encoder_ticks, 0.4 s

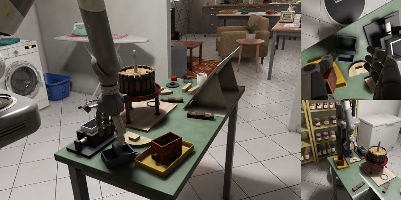R joints 38 33 23 135 -43 20 -53, 414 -97 1001, 1 3 -100, 40 91 3, 87, tips 0 -56 176, 30 54 178, 0 54 178, -30 54 178. Torso joints 953. Base. Camera -202 -735 1495, 74 55 -38, 58 -81 -4
2484,2429,2311,3582,1556,2279,1443,87,0,-56,176,30,54,178,0,54,178,-30,54,178,953,0,0,2048

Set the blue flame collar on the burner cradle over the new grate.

2474,2447,2270,3580,1547,2246,1474,77,0,-51,176,30,49,178,0,50,178,-30,50,178,953,0,0,2048
